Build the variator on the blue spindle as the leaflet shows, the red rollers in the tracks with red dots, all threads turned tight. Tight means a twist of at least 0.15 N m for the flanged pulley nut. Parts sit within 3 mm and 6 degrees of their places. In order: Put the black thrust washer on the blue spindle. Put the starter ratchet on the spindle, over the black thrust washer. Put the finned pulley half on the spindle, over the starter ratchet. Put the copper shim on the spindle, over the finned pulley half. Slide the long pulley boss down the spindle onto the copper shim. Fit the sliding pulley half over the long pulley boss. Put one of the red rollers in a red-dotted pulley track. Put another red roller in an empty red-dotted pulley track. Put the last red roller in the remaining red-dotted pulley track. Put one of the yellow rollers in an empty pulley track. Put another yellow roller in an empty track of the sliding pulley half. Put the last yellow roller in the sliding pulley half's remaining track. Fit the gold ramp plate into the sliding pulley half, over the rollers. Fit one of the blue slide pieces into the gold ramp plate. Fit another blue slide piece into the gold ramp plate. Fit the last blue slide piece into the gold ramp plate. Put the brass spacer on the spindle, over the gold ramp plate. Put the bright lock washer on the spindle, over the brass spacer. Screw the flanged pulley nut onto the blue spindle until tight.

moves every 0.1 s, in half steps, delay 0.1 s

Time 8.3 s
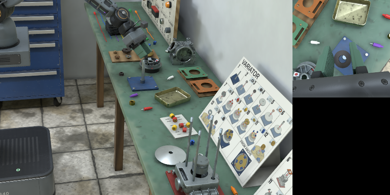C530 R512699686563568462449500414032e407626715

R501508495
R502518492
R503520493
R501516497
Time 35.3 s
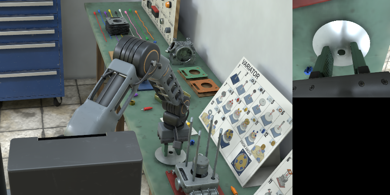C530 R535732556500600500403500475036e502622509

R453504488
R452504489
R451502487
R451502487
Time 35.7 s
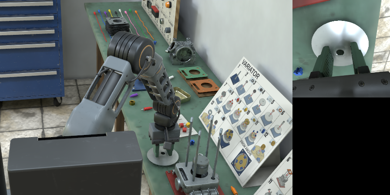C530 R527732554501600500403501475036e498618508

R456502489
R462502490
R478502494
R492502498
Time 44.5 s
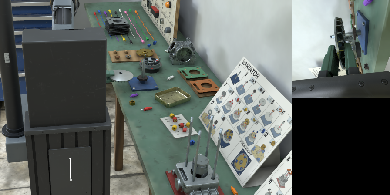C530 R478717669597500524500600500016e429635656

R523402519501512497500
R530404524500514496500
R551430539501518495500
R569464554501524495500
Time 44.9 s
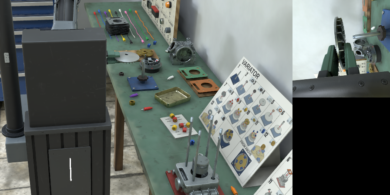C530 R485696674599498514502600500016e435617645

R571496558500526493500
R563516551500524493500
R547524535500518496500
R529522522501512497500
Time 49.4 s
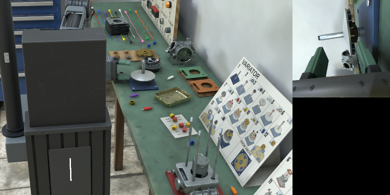C530 R494720690600502495498600498058e443643661

R487492545480460533500
R491490547477460535500
R491492547474460534500
R489494548469462530500
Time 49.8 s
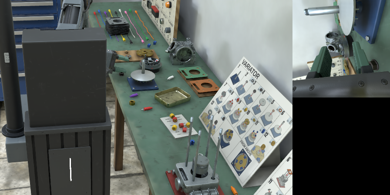C530 R490719700594528521477595478043e442631655

R488496551467462527500
R489498556468464524500
R487500557466466520500
R485504558464468517500
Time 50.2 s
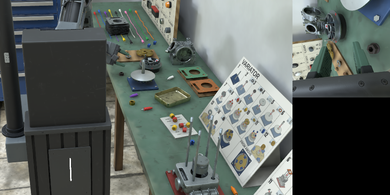C530 R488718711578552535471580448043e444622649

R487504557462468514500
R488504558461468509500
R488502558462470506500
R488504554462470502500
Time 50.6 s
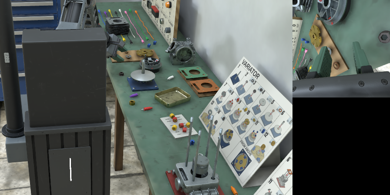C530 R485719724565568534480558421043e446623650

R488502551461472497500
R489502548464474494500
R492502545464474491500
R494500541467476487500
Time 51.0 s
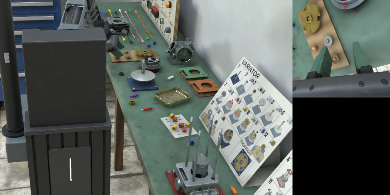C530 R482719736561575526499533406043e446631655

R496498540467478484500
R496500537471478482500
R495500535476480479500
R496498528483484482500
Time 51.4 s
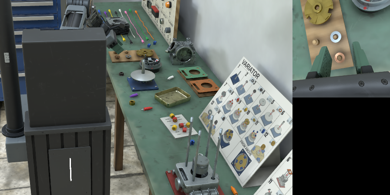C530 R481719744566572519518509402043e444642660

R498498520488490488500
R500498512494494494500
hold
R500500500
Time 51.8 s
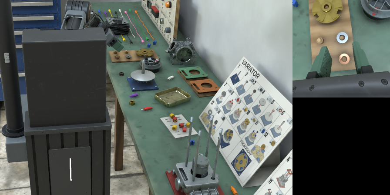C530 R480719748571569518525500403043e442649663

hold
R500504500
R500518500
R497532499
R497534499
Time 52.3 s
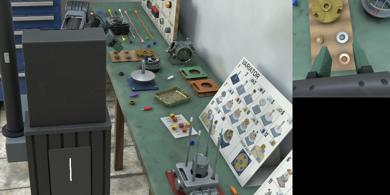C530 R480720748570569518525500403043e442650663

R498528501502500499500
R500526500
R500522500
R500514500
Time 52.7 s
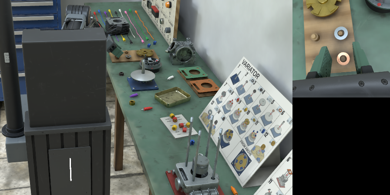C530 R480727748571568518525500403043e442655664

hold
hold
R500500500500500500460
R500500500500500500460
R500500500500500500460
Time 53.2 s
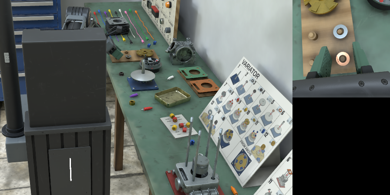C530 R480729748571568518525500403043e442656664

hold
R500498500500500500464
hold
hold
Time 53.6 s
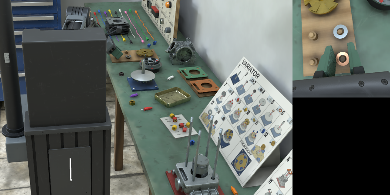C530 R480729748571568519525500403026e442656664

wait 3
R502484499
R502466496
R508460482
R515464463
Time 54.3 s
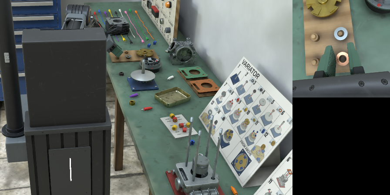C530 R480725748571568519525500403026e442653664

R525464441
R530464426
R534462417
R534462417498502501500
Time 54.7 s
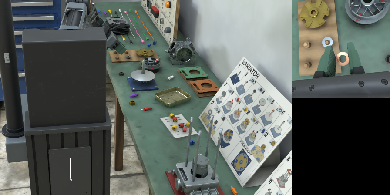C530 R485717736571568519525501403026e445636657

R536464416
R536464416
R536462416
R534462417
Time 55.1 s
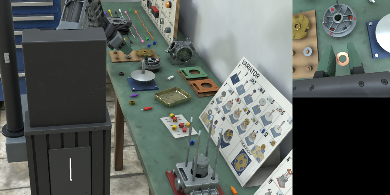C530 R493709717571568519525500403026e449619646

R534464417
R534464417
R533466422
R530470433
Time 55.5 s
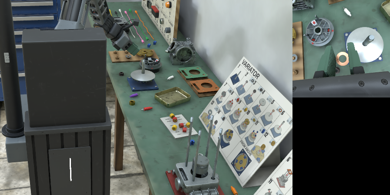C530 R501701698571568518525500403026e451607632

R521478450
R513486467
R507492484
hold
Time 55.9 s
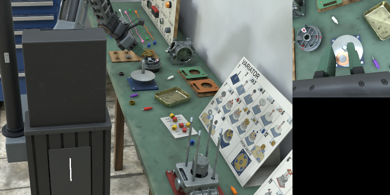C530 R506696687571568518525500403026e452602623

hold
hold
R515510502
R529520506
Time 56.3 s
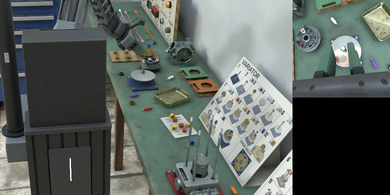C530 R507696686571568518525500403026e452602622

R530524508
R520520507
R508516502
R503514501
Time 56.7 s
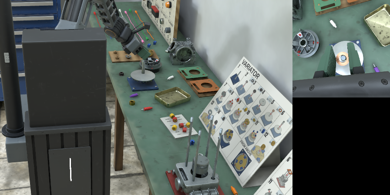C530 R512701688571568518524500403026e455605626

R500514500
R500514500
R500514500
R500516500
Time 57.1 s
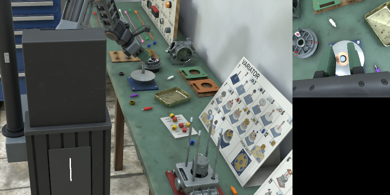C530 R512704688571568518524500403026e456606628

R500522500
R500530500
R500540500
R499546498
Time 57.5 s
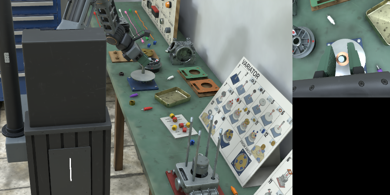C530 R512710688571568518525500403026e458608631

R499542498
R499534498
R500520500
hold
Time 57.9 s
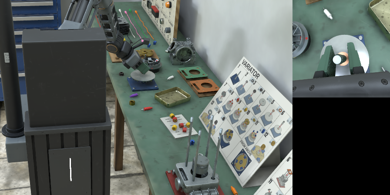C530 R512718688571568518525500403026e460613637

R499500498
hold
R500500500500500500510
hold
hold
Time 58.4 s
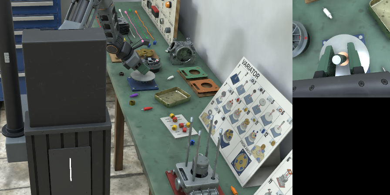C530 R512719688571568518525500403026e460614637

hold
hold
hold
R486484497
R470466492
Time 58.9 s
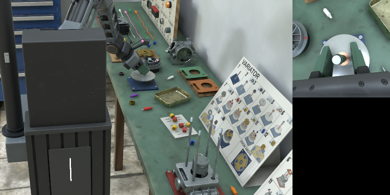C530 R512718688571568518524500403036e460614637

R456450489
R453444484498506501500
R468456466498526504500
R487474447500546507500
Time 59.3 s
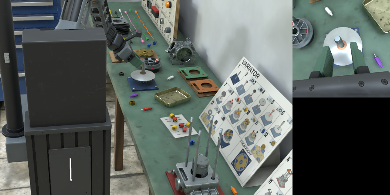C530 R503707684571569515520500402036e453607630

R498488438499556510500
R502492436500560512500
R503494438502562511500
R503494438503564510500
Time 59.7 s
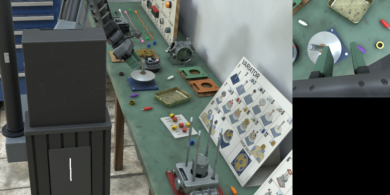C530 R502705670566574486479501402036e452604626

R502494436503562510500
R502494436503562510500
R503494438505562509500
R503494438507562508500
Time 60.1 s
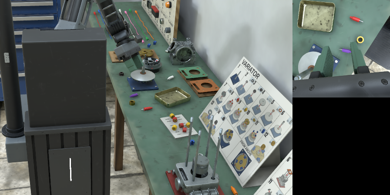C530 R503704657547579462436500423036e455603624

R506494436506562506500
R509496437508560505500
R511498436509560504500
R514498434509560504500
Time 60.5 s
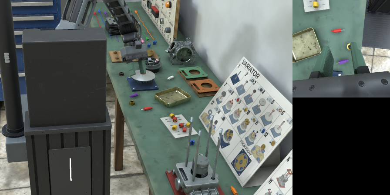C530 R504703642522584451408500460036e460602619

R520498432509560504500
R524498430510560501500
R524498427509560499500
R527500428509560499500
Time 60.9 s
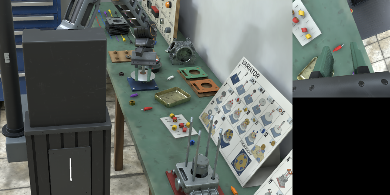C530 R509702627497588453400500506036e465600611

R528502430510560497500
R530500429509560495500
R530500429509558495500
R531502430508558493500
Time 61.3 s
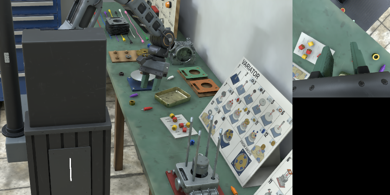C530 R515702611480592466414500550036e469600603

R534502431505560492500
R534500431505560492500
R534502431507558491500
R534502431506558490500
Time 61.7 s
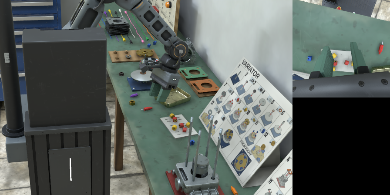C530 R523703596473595482445500584036e474601595

R534506436503560489500
R536510439501560490500
R538512443501560490500
R540514446498560489500
